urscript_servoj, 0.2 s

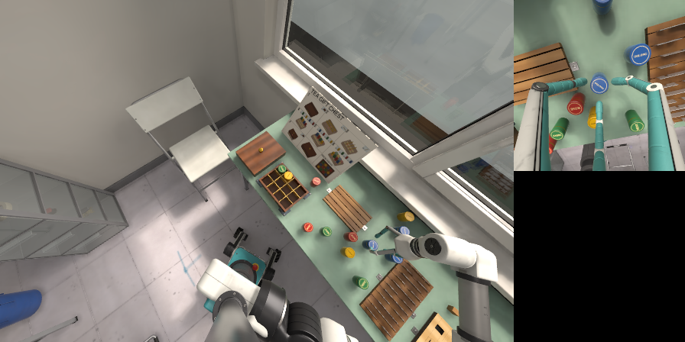R joints 136 86 -112 102 -86 98 -5, 486 -458 85, 0 0 -100, -93 -37 0, 55, tips 0 -34 199, 29 17 199, -30 17 200. Torso joints 161. Base. Camera 257 17 907, 31 18 -93, 49 -87 -1
servoj([2.3725, 1.4932, -1.9481, 1.7781, -1.5043, 1.7163, -0.0924])
rq_move(174)
set_thumb([0.000, -0.034, 0.199])
set_index([0.029, 0.017, 0.199])
set_middle([-0.030, 0.017, 0.200])
set_torso([0.161])
set_base([0.000, 0.000, 0.0000])

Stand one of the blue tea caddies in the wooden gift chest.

servoj([2.3337, 1.5050, -1.9640, 1.7944, -1.5222, 1.6645, -0.0888])
rq_move(182)
set_thumb([0.000, -0.032, 0.199])
set_index([0.026, 0.016, 0.199])
set_middle([-0.027, 0.015, 0.199])
